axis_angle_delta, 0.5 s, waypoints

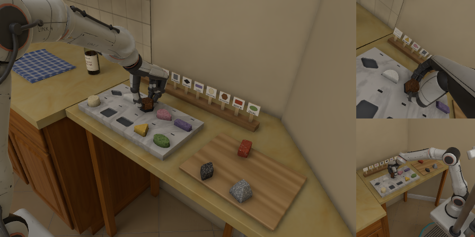R 697 197 62, 0 0 -100, 100 -4 0, 44, tips 22 33 177, 34 97 178, 9 99 177, -15 61 80, -31 59 72. Base. Camera 56 -392 604, 67 46 -58, 59 -81 4

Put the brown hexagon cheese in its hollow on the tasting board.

position: 0.1 -0.1 -0.6; rotation: 0.75 -0.16 -0.65 0.4; gripper: 2.9; thumb: 0.1 1.1 -0.2; index: -0.1 -0.7 -0.1; middle: 0.0 -0.4 -0.1; ring: 0.0 0.0 0.0; little: 0.1 0.0 0.0
base: 0.0 0.0 0.0
